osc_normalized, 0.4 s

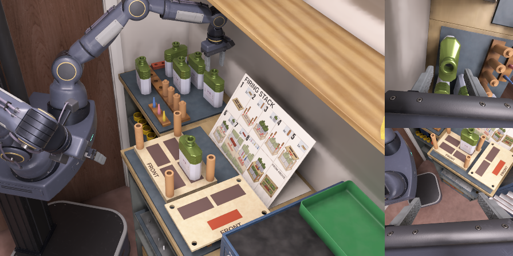R 349 -339 440, 10 53 -84, 98 -18 0, 110. L 570 473 199, 1 0 -100, -71 -70 -1, 58. Base. Camera 789 -1114 1300, -14 73 -67, 98 20 1

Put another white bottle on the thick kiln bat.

[0.000, 0.000, 0.000, 0.000, 0.000, 0.000, -1.00, 0.009, -0.003, -0.243, -0.013, -0.001, -0.014, -0.05, 0.000, 0.000, 0.000]
